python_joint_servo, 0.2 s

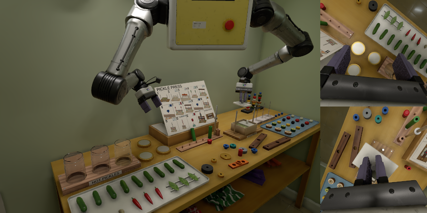R joints 45 63 -87 99 90 -73 54, 313 -356 247, -46 19 -87, 37 93 0, 12. L joints -41 21 1 135 53 -104 76, 93 213 279, -35 -51 -79, -84 55 2, 94. Torso joints 741. Base. Camera -874 232 594, 95 -5 -31, -5 -100 0
right.servo_j([0.789, 1.102, -1.515, 1.732, 1.569, -1.281, 0.936])
right.gripper.move(0.012)
left.servo_j([-0.717, 0.375, 0.021, 2.352, 0.930, -1.815, 1.333])
left.gripper.move(0.094)
torso.move(0.741)
base.move(0.000, 0.000, 0.000)

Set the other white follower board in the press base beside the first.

right.servo_j([0.788, 1.024, -1.564, 1.553, 1.570, -1.258, 0.778])
right.gripper.move(0.000)
left.servo_j([-0.718, 0.376, 0.022, 2.351, 0.930, -1.815, 1.332])
